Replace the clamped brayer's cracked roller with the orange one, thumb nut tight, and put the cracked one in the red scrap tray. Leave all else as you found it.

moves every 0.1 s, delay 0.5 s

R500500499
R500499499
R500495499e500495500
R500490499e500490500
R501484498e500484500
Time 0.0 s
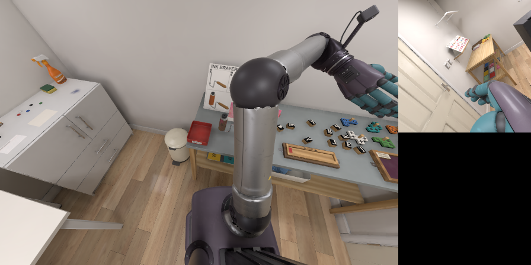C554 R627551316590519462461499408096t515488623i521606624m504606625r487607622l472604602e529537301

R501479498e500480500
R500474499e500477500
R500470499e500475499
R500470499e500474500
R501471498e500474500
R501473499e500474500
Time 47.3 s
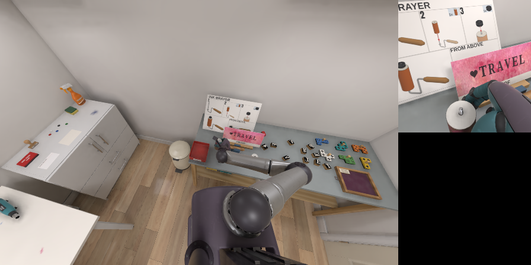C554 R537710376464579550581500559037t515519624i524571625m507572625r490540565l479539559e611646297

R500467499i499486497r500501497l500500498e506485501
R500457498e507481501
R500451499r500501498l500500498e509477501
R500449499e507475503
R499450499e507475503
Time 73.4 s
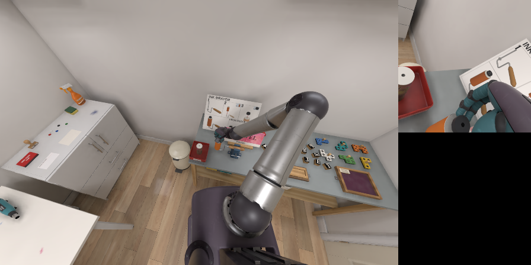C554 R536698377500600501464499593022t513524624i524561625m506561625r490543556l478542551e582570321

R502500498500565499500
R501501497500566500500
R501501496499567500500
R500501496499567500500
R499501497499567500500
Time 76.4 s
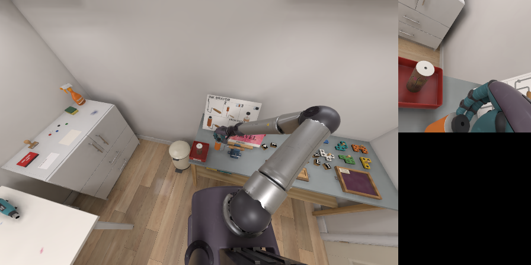C554 R536698377501600501432500573022t515525625i524562625m506561625r490543556l478542551e596580317

R500499499500500500500
hold
hold
hold
hold
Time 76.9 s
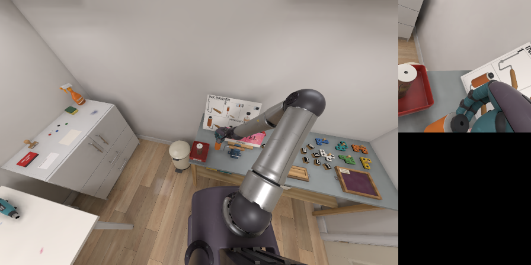C554 R537698377501600502451499587022t516525625i524563625m506561625r490543556l478542551e580569322

R500501499501493500500t500510498i500496499m500494498
R500502498500483500500t500501500i500499500m500499500
R498502497500466500500t500498500i500502500m500502500
R499502498499452500500t500496500i500504500m500504500e582578465
R502500499500442500500t500495500i500508500m500509500r500499502l500499501
R504497501501437500500t500496499m500509499r500498504l501498503
R504497500501434501500t499499500m500506500r500497505l501497504
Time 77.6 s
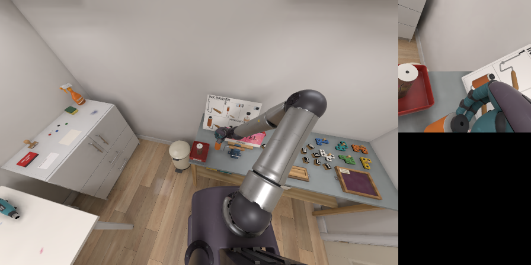C554 R537698376501600502447499585022t516525625i524563625m506561625r490543556l478542551e581569322

R501498499500433501500t499502500m500501500r500499506l501499505
R500499498499433501500
R499499498499433500500t500503500r500501504l500499503
R499499498499432499500r500500502l500500502
R499498498499432499500r500500502l500500502
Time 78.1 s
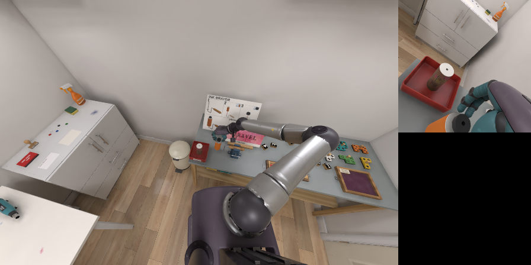C554 R536698376501600502403501524037t516519625i524570625m506571625r490541559l478540553e607598311

R499498499499432499500
R499498499499433499500r500499501
R499499499499433498500
R500499499499433498500
R500498500500432498500
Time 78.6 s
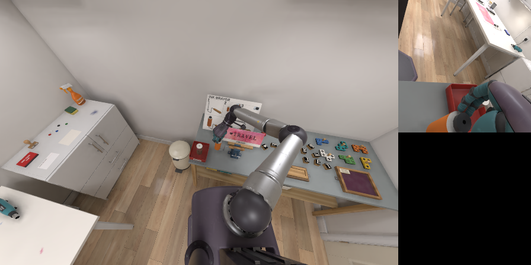C555 R537699376499600502428501430034t515522625i524571625m506571625r490541565l478539558e597614324

R500498499500432498500
R500498499500432499500
R500499500500433499500
R500499500500433499500e495475499
R500499500500433499500
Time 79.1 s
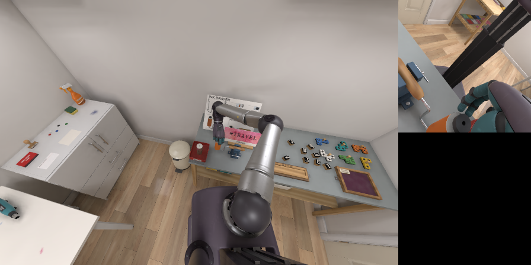C555 R537698375499600500521500402034t515522625i524571625m506571625r490540566l478539559e578612337

R500499499500433499500e508475492
R500499499500433499500
R499499498501434500500
R499499498501434500500e524472480
R500499498500434500500
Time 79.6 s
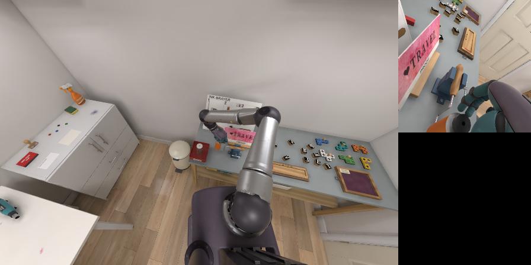C555 R537698376500600500597500476034t515522625i524571625m506571625r490540566l478539559e572599339

R500499498500433500500e531475472
R500499498500433500500
R500499498500433501500e533480467
R501499498500434501500
R501499498500434501500
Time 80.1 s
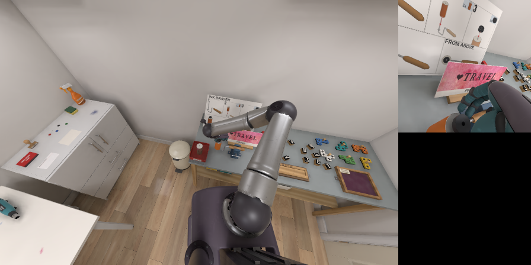C554 R537698376501600500578499562034t515522625i524571625m506571625r490540566l478539559e577589334

R501499498500433500500
R501499499500433500500
R502499499500433501500
R503499499499434501500e499513508
R503499499499434501500
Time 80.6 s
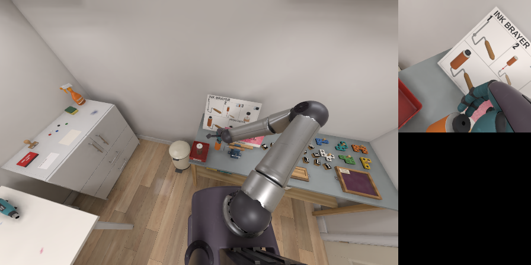C554 R536698376501600500488500599034t515522625i524571625m506571625r490540566l478539559e590579321

R502499500499434500500
R501499500499434500500
R501499501499434500500
R500499501499434500500
R500499501499434500500
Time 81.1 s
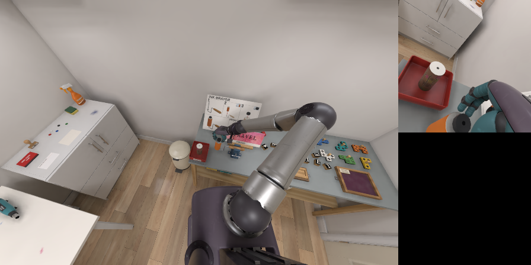C554 R536698376501600501409500542034t515522625i524571625m506571625r490540566l478539559e593578318

R499499500499433499500
R499499500499433499500
R499499501499434499500
R499499501499435499500
R498498501500440499500
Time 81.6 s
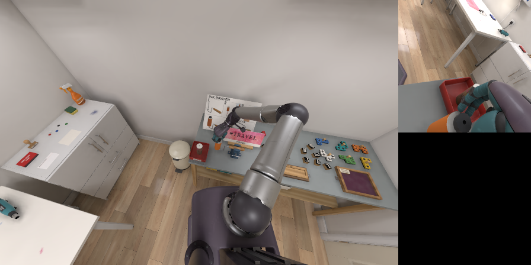C555 R537698375500600501416501446034t515522625i524571625m506571625r490540566l478539559e584588329

R498498500500449499500
R499499500500465499500e484498504
hold
hold
hold
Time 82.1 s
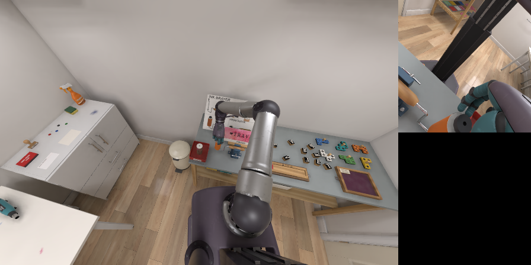C555 R537698375500600501501501400034t515522625i524571625m506571625r490540566l478539559e567594339

R499499499
hold
hold
Rt500506500i500495500m500495500
hold
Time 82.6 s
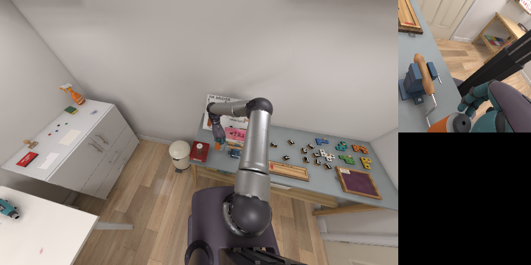C555 R537698376500600500539500408034t515522625i524571625m506571625r490540566l478539559e560592341

Rt500506500i500494500m500495500
Rt500503499i499499500m500500499
Rt500508498i499497499m500498499r500500499l501500499
Rt501515496i499494498m500495498r500500497l501500497
R501500499500503500500t501518495i499492498m500493498
R501499499500510500500i499493498r500500497
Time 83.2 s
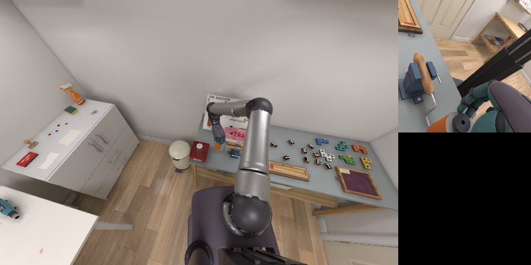C555 R537698376500600500539500408027t515526625i524567626m506567625r490540566l478539559e560592341

R501499498500520500500t501518495i499492498m500492498r500500497l501500498
R501499498500531500500l501501498
R501499498500542501500t502518495r500500497l500500498
R500499499501553501500t503518495r500500497l500500498
R500499499501560501500
R500500499500564501500m499492497r500501498l500501498
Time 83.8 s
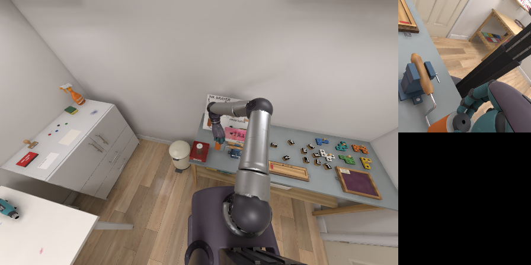C555 R537698376501600500533500406023t514528624i524566625m506566625r490540563l479539556e560593341

R500499499500565501500
R500499499500565501500
R500499499500566501500t503518495r500501499l500501499
R500499499501566501500
R500499499501565501500
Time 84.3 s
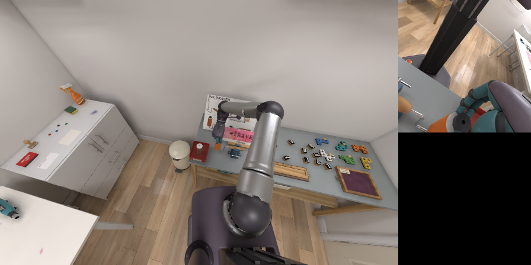C555 R537698376501600501463501407023t514528624i524565625m506566625r490540559l479540553e570594338

R500499499501565501500r499501499l500501499
R500499500501565501500
R500499500501565501500
R500500500501565500500r500501499
R500500500501565500500
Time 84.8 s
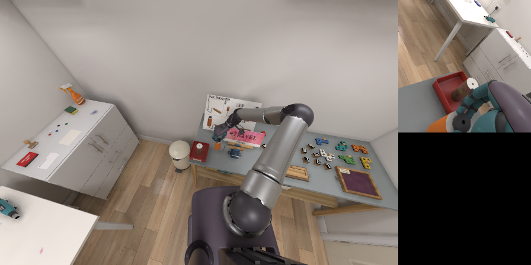C554 R537698376501600500402501481023t515528624i524565625m506566625r490541557l478541551e587587327

R500499500501565500500
R501499500501565500500e483500515
R501499500500565499500e476507523
R501500500500565499500
R501500500500565499500
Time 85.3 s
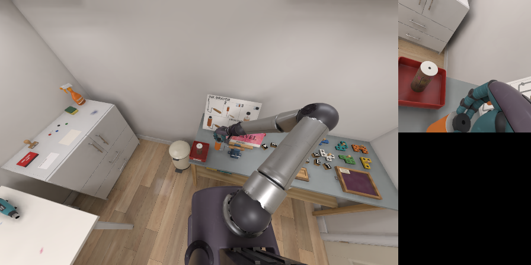C554 R536698376500600500430500571023t515528625i524565625m506565625r490542556l478542551e593578317

R501500500500565499500e466520531
R501499500500565499500
R500499500500565499500t502517495i499494498m500494497e469528527
R500500500500565499500
R500500500500566499500
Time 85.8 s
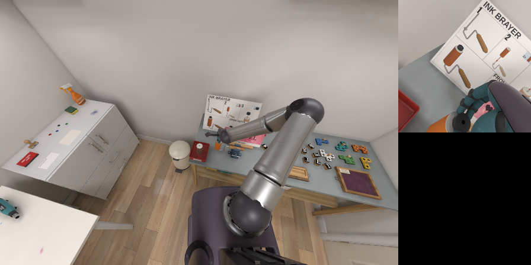C554 R537698376499600500521500598023t515528625i524565625m506565625r490543556l478542551e587578323

R501500500499566500500
R501500500499565500500t502519495m500494498e487532513
R501499500500565500500
R501500500500565500500
R501500500500566500500
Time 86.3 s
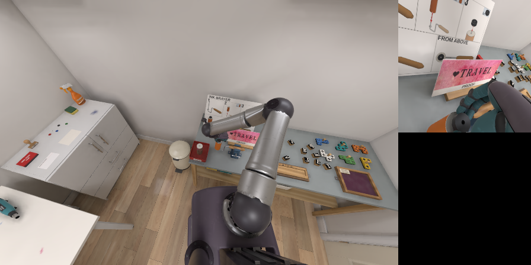C555 R537699376500600501596500527022t515527625i524565625m506565624r490543556l478542551e572590336

R501500500500566501500
R501500499500566501500
R501500499500565501500
R501500499500565501500
R501500499500565501500e536514483
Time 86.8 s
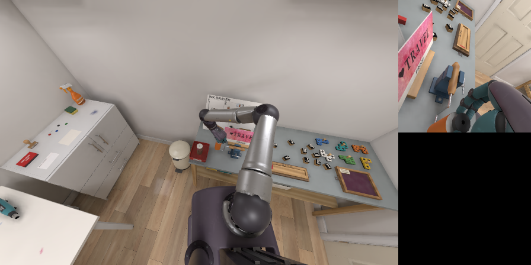C555 R537698375500600501581500442022t515527625i524565625m506565624r490543556l478542551e569599339

R501500500501566501500t503518495
R501500500501566501500
R501500500501566501500
R500500500501566501500
R500500500501566501500
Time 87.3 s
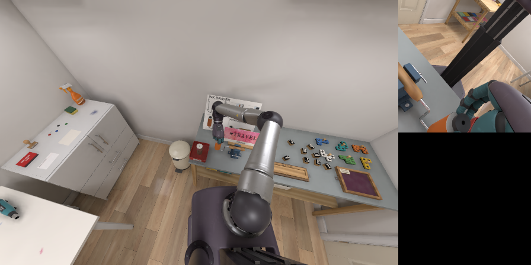C555 R537699375501600500487501401023t514527625i524564625m506565624r490543556l478542551e579609336

R500500500501566501500
R501500500501567501500e535483459
R501500500501567501500
R500500500502566501500t506518495
R499501500502565501500
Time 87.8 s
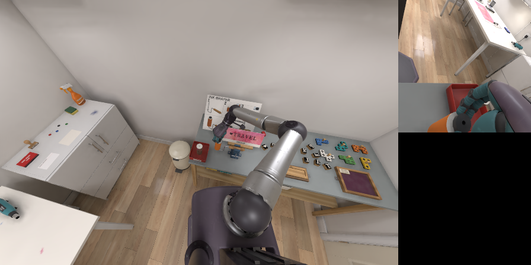C555 R537699375501600500410501457022t513527625i524564625m506565625r490543556l478542551e598608322

R499501499502562501500i498493498m500491497
R500500500502553500500
R501499501502540500500
R502499501502523499500
hold
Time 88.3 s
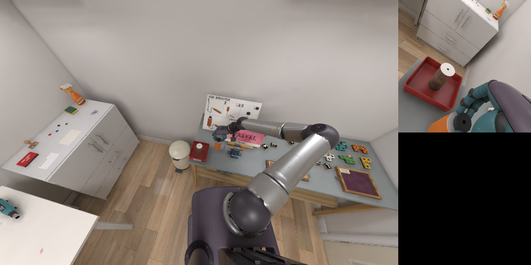C554 R536699375501600499410501543022t513529624i524565625m506566625r490543556l478542551e606596312

hold
hold
hold
R500500500501492499500t502510497i499495499m500495498
R499500500501482499500t500502500i500499500m500499500
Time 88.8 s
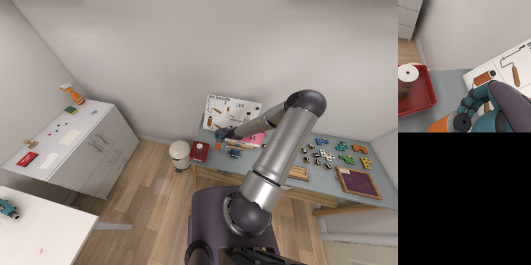C555 R537699375499600499454500589022t515529624i524565625m505566625r490543556l478542551e581569322

R498501499501465500500t500498500i500502500m500502500
R499501500501450500500t500496500i500504500m500504500e587578463
R503498503502441500500t500496500m500504500
R505497504502437500500i500502500
R504497504502435501500t500497500m500502500r500500501
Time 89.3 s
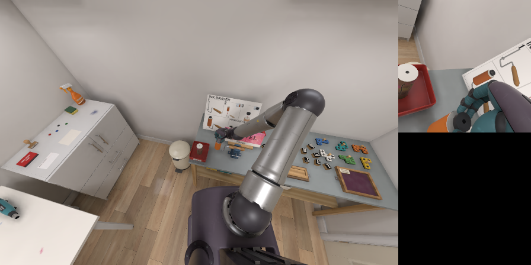C555 R537699375500600499451501587023t516529624i524566625m505567625r490543556l478542551e580568322

R503499502501434501500i500501500m501500500r500497503l500499501
R501500501501434501500t500498500r500498506l501498505
R500500501500434500500r500499504l500498504
R499500501500434500500t499500500r500500506l501498506
R499500501500434499500
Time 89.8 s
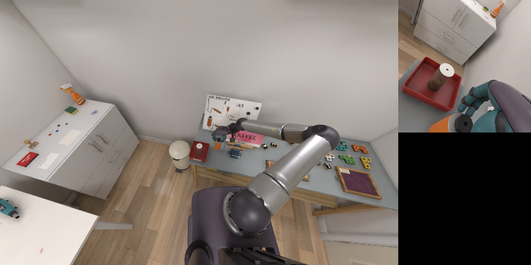C554 R536699375501600499404501528032t516524625i524570625m505572625r490543556l478542551e607597311

R499500501500434499500r500500504l501499504
R500500501500434499500r500500502
R500499502500434499500
R500499502500434499500
R499499501500434499500
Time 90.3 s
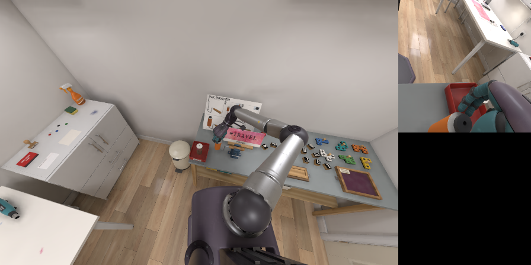C555 R537699375500600500424500435034t515522625i524571625m506571625r490540563l478539556e598613323

R499500501500434499500
R499500501500434499500
R500500501500434499500
R500500501500434499500e494478500
R500499500500434499500
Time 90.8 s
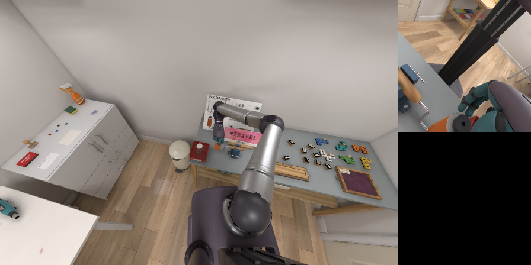C555 R537698375500600501512501401034t515523625i524571625m506571625r490540566l479539559e579612336

R500499500500434500500
R500499500500435500500
R500499499500435500500e515473487
R500499499500435499500
R500499498500435500500e525474479
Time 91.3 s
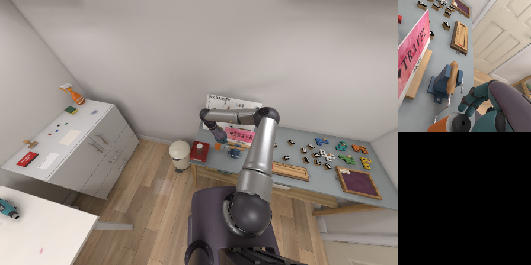C555 R537699375500600500590500456034t515522625i524571625m506571625r490540566l479539559e571603339

R500499498500435500500
R500499498500436500500e532477472
R500499499501436500500
R500499499500435501500
R500499499500435501500e527484471
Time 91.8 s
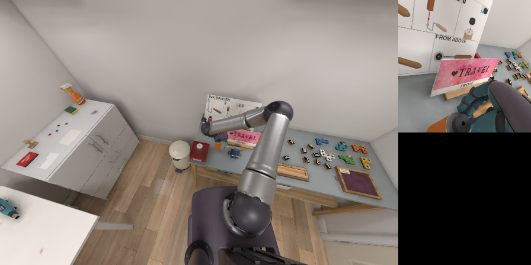C555 R537699376501600500586500551034t515522625i524571625m506571625r490540566l479539559e576591335

R501499498500435501500
R502499499500435501500
R502499499500435501500
R502499499500435500500
R502500499500435500500e499514509
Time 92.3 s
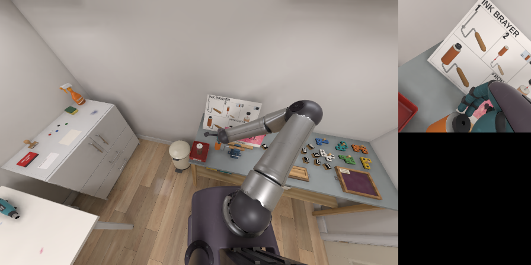C554 R537699376501600500505500600034t515523625i524571625m506571625r490540566l479539559e588581324

R502500500500436500500
R501499501499436501500
R501499501499436500500
R501499501499435500500
R500499501499436500500
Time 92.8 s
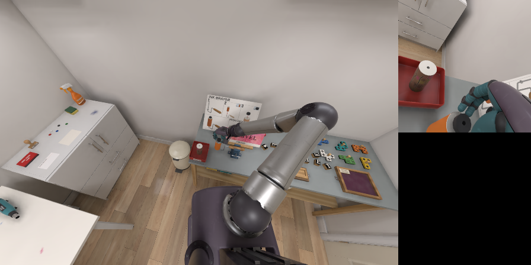C554 R536699376501600501414501550034t515523625i524571625m506571625r490540566l479539559e593579318

R500499501499442500500
R499499501499451499500
R499499501499468499500
hold
R500499500
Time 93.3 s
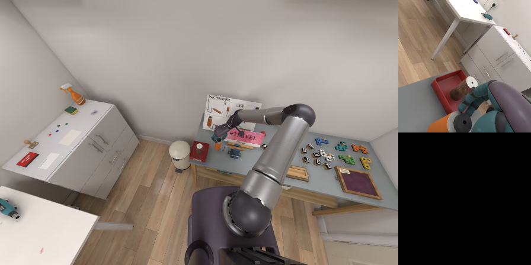C555 R537699375500600502406501465034t515523625i524571625m506571625r490540566l479539559e588587326

R500499500500499500500
hold
hold
hold
R500499499
